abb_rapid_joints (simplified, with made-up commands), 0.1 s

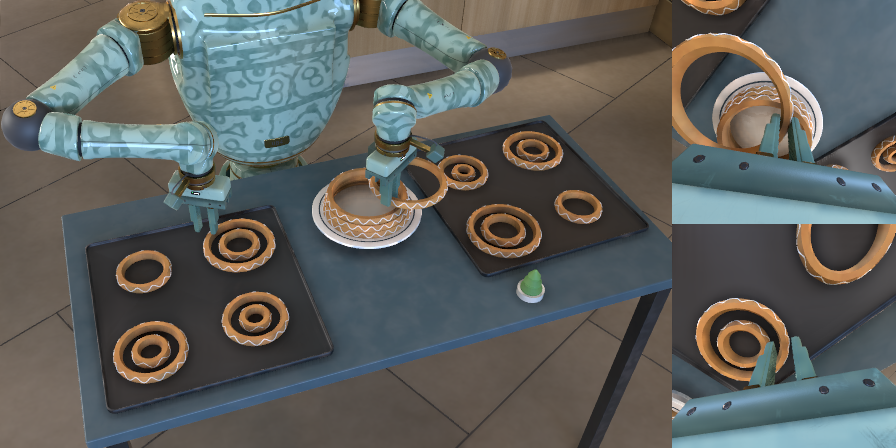R joints 92 56 -96 133 -136 100 78, 383 -212 51, 0 0 -100, -51 -86 0, 22. L joints 89 35 -75 108 124 -125 -30, 490 140 120, 0 0 -100, 58 -81 0, 13. Torso joints 225. Base. Camera 1516 -326 1084, -69 24 -68, 32 95 0
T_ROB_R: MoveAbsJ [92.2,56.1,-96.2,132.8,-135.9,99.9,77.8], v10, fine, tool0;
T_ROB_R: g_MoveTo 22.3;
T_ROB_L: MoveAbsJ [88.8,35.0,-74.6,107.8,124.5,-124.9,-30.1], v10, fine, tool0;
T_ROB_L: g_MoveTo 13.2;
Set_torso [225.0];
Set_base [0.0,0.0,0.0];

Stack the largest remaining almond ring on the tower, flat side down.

T_ROB_R: MoveAbsJ [92.2,56.0,-96.3,132.7,-135.9,100.0,77.6], v20, fine, tool0;
T_ROB_L: MoveAbsJ [90.3,27.9,-77.4,106.5,123.7,-123.5,-24.7], v300, fine, tool0;
T_ROB_L: g_MoveTo 8.7;
